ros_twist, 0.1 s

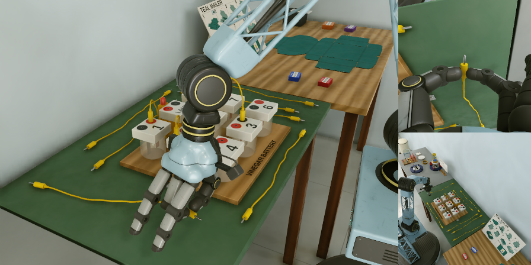R 482 339 61, 7 10 -99, 30 95 12, 5, tips 0 -16 157, 30 113 166, 0 12 160, -30 113 167. Base. Camera 215 894 598, 35 -80 -50, -92 -40 0

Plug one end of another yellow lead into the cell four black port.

twist: {linear: {x: -0.022, y: -0.040, z: 0.116}, angular: {x: -0.09, y: -0.08, z: -1.11}}
gripper: {position: 0.000}
thumb: {thumb_x: 0.000, thumb_y: 0.000, thumb_z: 0.000}
index: {index_x: 0.000, index_y: -0.027, index_z: 0.020}
middle: {middle_x: 0.000, middle_y: 0.000, middle_z: 0.000}
ring: {ring_x: 0.000, ring_y: -0.044, ring_z: 0.025}
cmd_vel: {linear: {x: 0.000, y: 0.000}, angular: {z: 0.00}}
